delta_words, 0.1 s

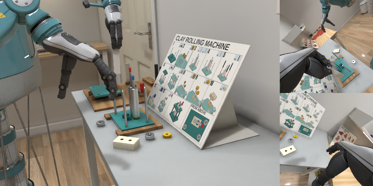R -130 181 620, 0 100 0, 98 0 -18, 96, tips 15 -12 123, 21 106 124, 4 106 125. L -95 136 1042, 0 100 0, -32 0 95, 0, tips 15 -40 124, 24 -53 125, 6 -54 125. Base. Camera 393, -2 29 96, 100 8 0

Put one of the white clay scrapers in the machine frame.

R right 0 tipaway 0 L right 11 up 10 near 50 tipaway 0t502482493i498508496m499509496
